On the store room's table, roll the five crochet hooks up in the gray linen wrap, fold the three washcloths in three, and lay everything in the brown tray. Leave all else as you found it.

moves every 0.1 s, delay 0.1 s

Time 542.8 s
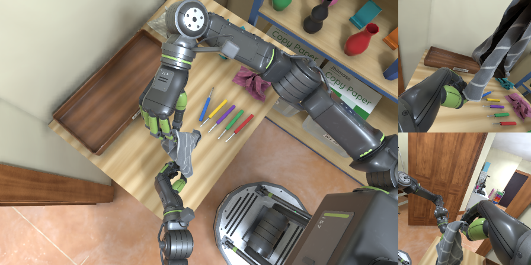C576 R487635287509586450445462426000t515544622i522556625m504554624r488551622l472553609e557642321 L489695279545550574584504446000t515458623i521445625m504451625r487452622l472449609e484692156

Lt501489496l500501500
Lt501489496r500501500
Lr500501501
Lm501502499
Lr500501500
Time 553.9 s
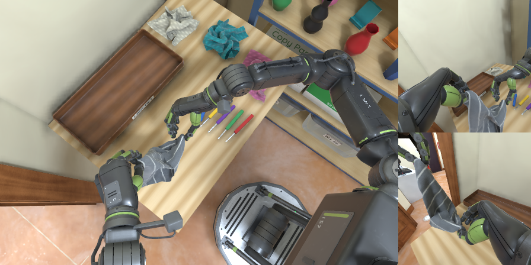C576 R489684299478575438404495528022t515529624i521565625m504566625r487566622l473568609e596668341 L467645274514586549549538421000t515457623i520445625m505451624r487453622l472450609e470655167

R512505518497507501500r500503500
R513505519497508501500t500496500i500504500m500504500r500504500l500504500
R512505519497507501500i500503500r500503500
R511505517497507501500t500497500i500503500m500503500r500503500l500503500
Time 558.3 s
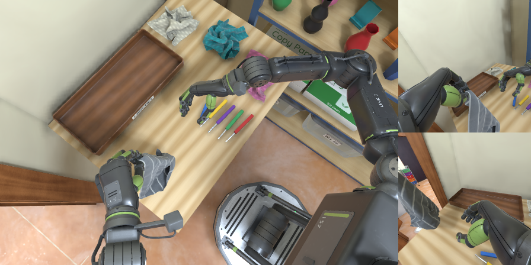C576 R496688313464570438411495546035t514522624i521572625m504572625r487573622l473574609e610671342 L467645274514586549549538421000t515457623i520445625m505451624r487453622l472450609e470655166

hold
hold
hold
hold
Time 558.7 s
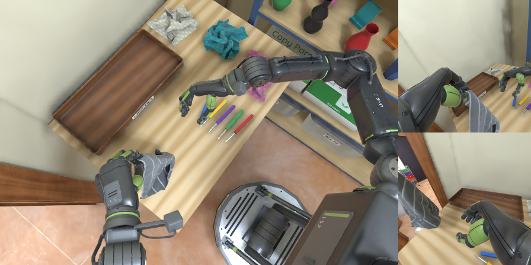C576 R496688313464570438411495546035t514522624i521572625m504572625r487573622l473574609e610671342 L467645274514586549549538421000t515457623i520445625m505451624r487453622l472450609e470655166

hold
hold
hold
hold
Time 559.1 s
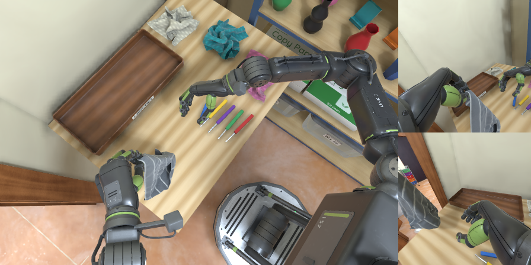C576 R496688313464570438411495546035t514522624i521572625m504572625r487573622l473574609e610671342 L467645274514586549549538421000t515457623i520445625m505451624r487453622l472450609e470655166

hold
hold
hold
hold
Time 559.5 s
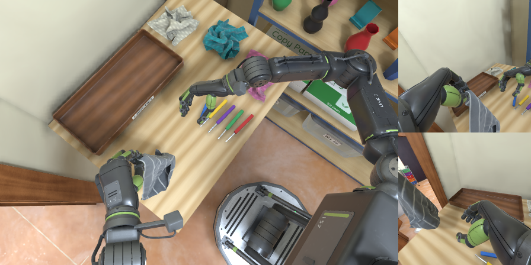C576 R496688313464570438411495546035t514522624i521572625m504572625r487573622l473574609e610671342 L467645274514586549549538421000t515457623i520445625m505451624r487453622l472450609e470655166

hold
hold
hold
hold
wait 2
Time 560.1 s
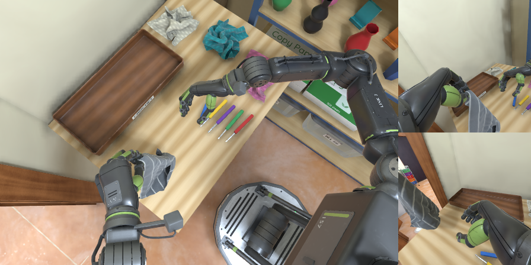C576 R496688313464570438411495546035t514522624i521572625m504572625r487573622l473574609e610671342 L467645274514586549549538421000t515457623i520445625m505451624r487453622l472450609e470655166

hold
hold
hold
hold
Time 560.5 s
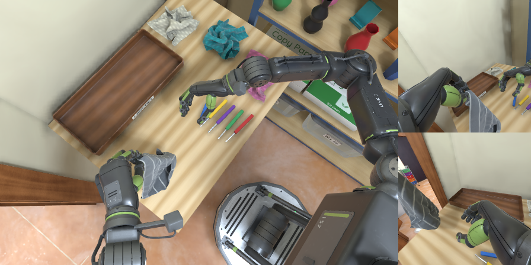C576 R496688313464570438411495546035t514522624i521572625m504572625r487573622l473574609e610671342 L467645274514586549549538421000t515457623i520445625m505451624r487453622l472450609e470655166

hold
hold
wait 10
R501497497502499501500 L501499500500502500500
R501496494504498502500 L501499500500505500500
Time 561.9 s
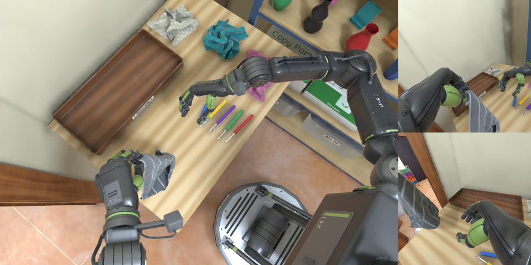C576 R496688313464570438411495546035t514522624i521572625m504572625r487573622l473574609e610671342 L468645274514586549549538421000t515457623i520445625m505451624r487453622l472450609e470655166

R501496492506496503500 L500499501500508500500
R501495491508496503500 L500499501500509500500
R501494490509495504500 L500499501500510500500
R502494488509495505500t501501500i500499500m500499500r500499500l500499500 L500499502501511500500
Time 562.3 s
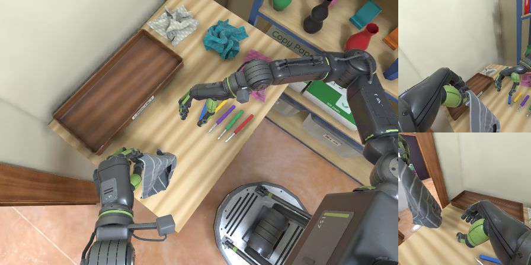C576 R496686309464575444409485539035t514522624i521572625m504572625r487573622l473574609e609670343 L467645275521586547537537415000t515457623i520445625m505451624r487453622l472450609e470656168

R502494488510494505500 L500499502501512500500e499500509
R502493488511494505500t500502500i499500500m501500500e498495501 L501499502500513500500
R501493487511494505500t500501500i500499500m500499500 L500498502500513500500
R502493487512494505500t500501500i500499500m501500500r500499500 L500498503500514500500
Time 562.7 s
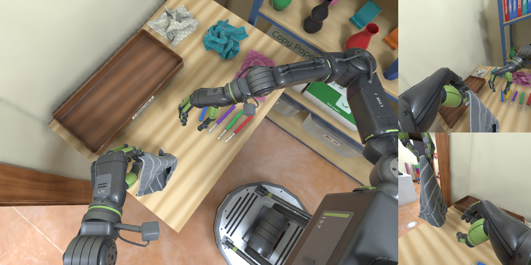C576 R497684305463579452408475529033t515523624i521571625m504571625r487572622l473574609e609669343 L467645276528586543523538410000t515457623i520445625m505451624r487453622l472450609e470657171

R502494486512493505500m500499500 L500500503500514500500
R502493486512493505500t500501500l500499500 L501499503500514500500
R502493486511494505500t500500499 L501499502500513500500
R502494487511494505500t500501500 L501498502500513500500
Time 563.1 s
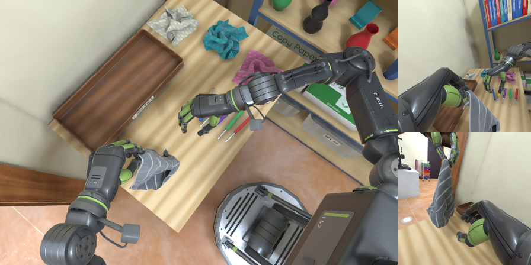C576 R497682300461584463408464514031t515524624i521570625m504571625r487571622l473573609e608668343 L467645277536586537504538407000t515457623i520445625m505451624r487453622l472450609e469657178

R502494488511494505500t500499500m500499500 L500499502500512500500
R502494489510494505500m499500500r500499500l500499500 L500499503500511500500
R501495489509495504500t500504499i500498500m500499500 L500499502500510500500
R501496490508496503500t500501500i500499500 L501498502500510500500
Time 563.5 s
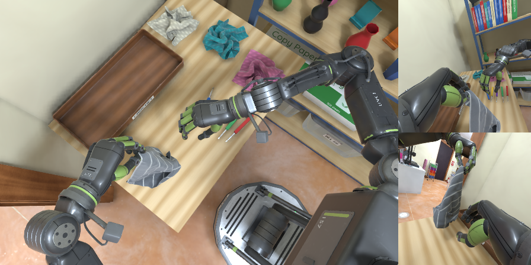C576 R497680296458586472410456500031t515524624i521570625m504570625r487570622l473572609e606667343 L467645278542586530488538408000t515457623i520445625m505451624r487453622l472450609e470656186

R502496491506496503500 L501499501500508500500
R502497494505497503500 L501499501500506500500
R501497496t500499500
R501498498 L502498499500501500500
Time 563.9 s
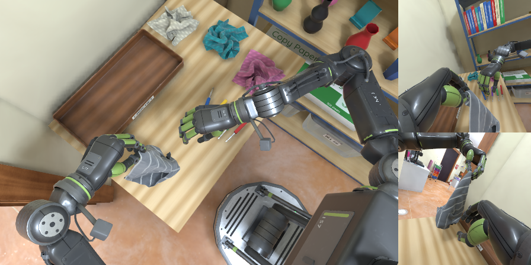C576 R497679293455587478412453492029t515525624i521569625m504569625r487570622l473572609e605667343 L467645279545586525478538410000t515457623i520445625m505451624r487453622l472450609e470654192

hold
L501499499
hold
hold
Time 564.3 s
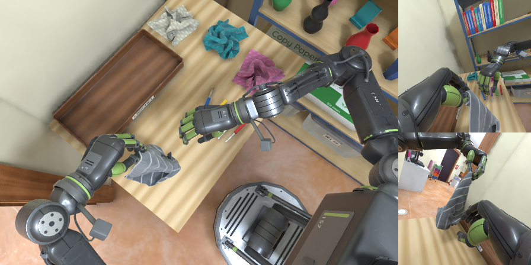C576 R497679293455587478412453492030t515524624i521569625m504569625r487570622l473572609e605667343 L468645279545586525478538410000t515457623i520445625m505451624r487453622l472450609e471654192

hold
hold
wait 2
R497500499499499498500t500501500r500499500
R492500499496498497500t500505499i500498500m500499500r500498500l500498500
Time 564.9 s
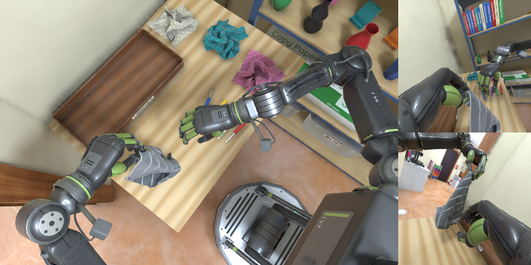C576 R497679293455587478412453492030t515524624i521569625m504569625r487570622l473572609e605667343 L468645279545586525478538410000t515457623i520445625m505451624r487453622l472450609e471654192

R488500498494497496500t500502500i500499500
R486502498493497496500t500506499i500497500m500498500r500498500l500498500
R485503497493497495500t500499500i500499500m499500500
R485505495493497495500t500505499i500497499m500498499l500499500
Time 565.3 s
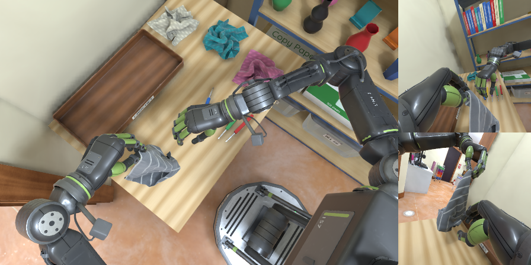C576 R492680292462587468410458492024t515529624i521567625m504568625r488568621l473570609e598667342 L468645279545586525478538410000t515457623i520445625m505451624r487453622l472450609e471654192

R486507493494498496500t500499500i500499500m500499500
R487508491495499497500t501505500i500497500m500498500
R490509489t501509498i500495499m500498500
R493511488t500497501i500501500m500501500e490504496
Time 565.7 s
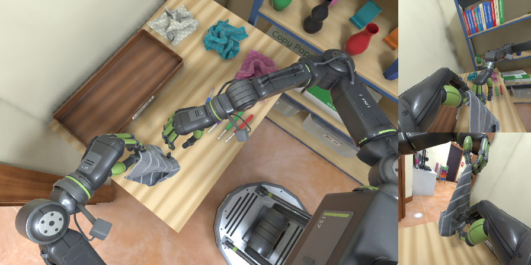C576 R487683290468586461408463493021t515530623i521565625m504567625r488567621l473570609e593668340 L468645279545586525478538410000t515457623i520445625m505451624r487453622l472450609e471654192

R496511489m500500501
R498510490i500504501
R500509491
R500506493t500499500
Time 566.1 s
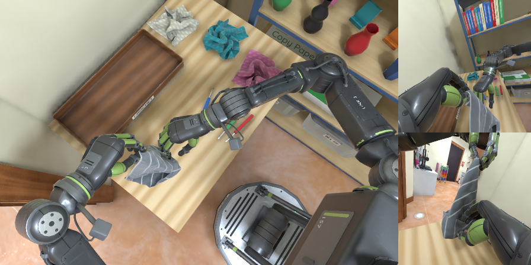C576 R484689285468586460407463493024t515528624i521566625m504566626r488567621l473569609e589671339 L468645279545586525478538410000t515457623i520445625m505451624r487453622l472450609e471654192

R501503496
hold
hold
hold
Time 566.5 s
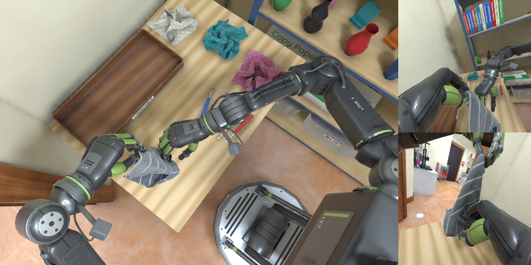C576 R484690283468586460407463493024t515527624i521566625m504566626r488567621l473569609e589671338 L467645279545586525478538410000t515457623i520445625m505451624r487453622l472450609e471654192

hold
hold
hold
hold
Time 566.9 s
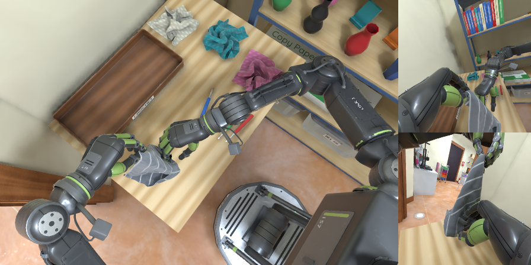C576 R484690283468586460408463493024t515527624i521566625m504566626r488567621l473569609e589671338 L468645279545586525478538410000t515457623i520445625m505451624r487453622l472450609e471654192

hold
hold
L501499499
hold
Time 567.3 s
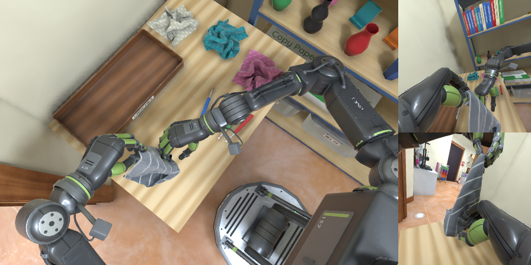C576 R484690283468586460408463493024t515527624i521566625m504566626r488567621l473569609e589671338 L468645279545586525478538410000t515457623i520445625m505451624r487453622l472450609e471654192

hold
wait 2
R500499499m500499499r500495500l499495500
R499499499t500504499i500498499m500498499r500493500l499493500
Rt500504500i500496500m500496500r500496500l500496500
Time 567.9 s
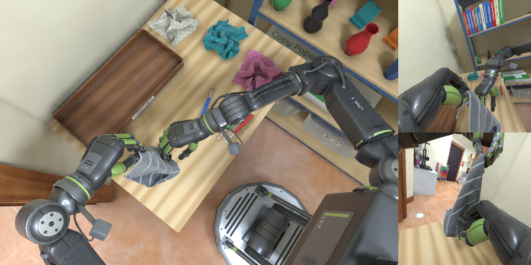C576 R484690283468586460408463493024t515527624i521566625m504566625r487565622l472567609e589671338 L467645279545586525478538410000t515457623i520445625m505451624r487453622l472450609e471654192

R500500499m500495500r500496500l500496500
R500500498t500502501i500497501r500498500
R499500498t500503500i500496500m500495500r500496500l500496500
Rt500504500i500495500m500496500l500497500
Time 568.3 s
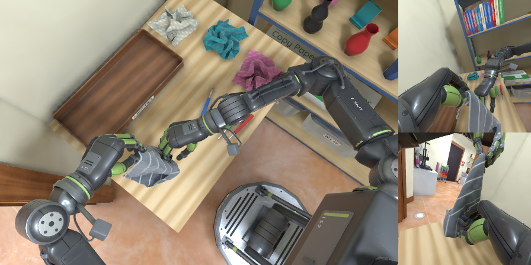C576 R483690283468586460408463493015t515531624i521562626m504561625r488560622l472562609e588672338 L467645279545586525478538410000t515457623i520445625m505451624r487453622l472450609e471654192

R499499499t500505500i500494500m500495500r500495500l500495500
R500499498i500495500m500495500r500495500l500495500
R500499498t500504500i500494500m500495500r500495500l500495500
Rt500504500i500494500m500495500r500495500l500495500
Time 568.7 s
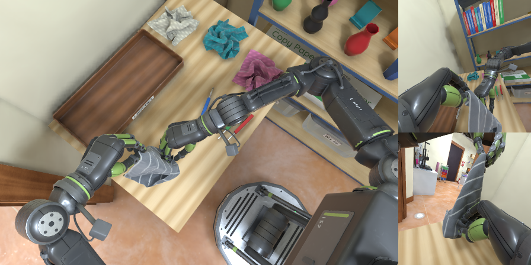C576 R482691283468586460407463493004t515536624i521556626m504555625r487554622l472556609e587672338 L467645279545586525478538410000t515457623i520445625m505451624r487453622l472450609e471654192

Rt500504500i500494500m500495500r500495500l500495500
Rt500504500i500494499m500495500r500495500l500495500
Rt500505500i500494498m500495500r500496500
Rt500507500
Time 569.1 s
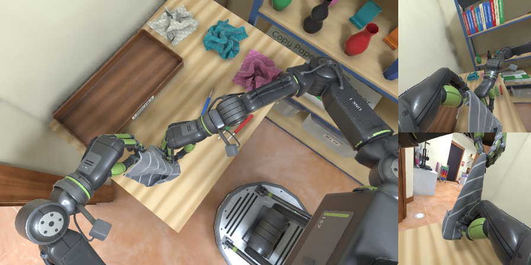C576 R482691283468586460407463493000t515538625i521551626m504549626r487549622l472550609e587672338 L467645279545586525478538410000t515457623i520445625m505451624r487453622l472450609e471654192

hold
Rt501509497i499495498m500497498
Rt501514494i499491497m501495497
Rt502518493i498489496m501494497
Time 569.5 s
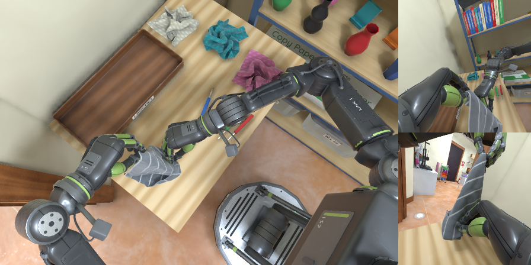C576 R482691282468586460408463493000t515540626i522550626m504548626r487547622l472549609e587672338 L467645279545586525478538410000t515457623i520445625m505451624r487453622l472450609e471654192

Rt502518493
hold
hold
hold
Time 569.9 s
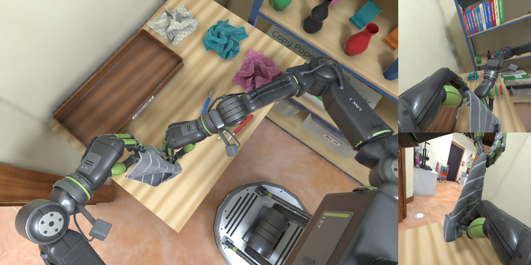C576 R482691282468586460407463493000t514540625i520550625m504547626r487547622l472549609e587672338 L467645279545586525478538410000t515457623i520445625m505451624r487453622l472450609e471654192

hold
hold
hold
hold
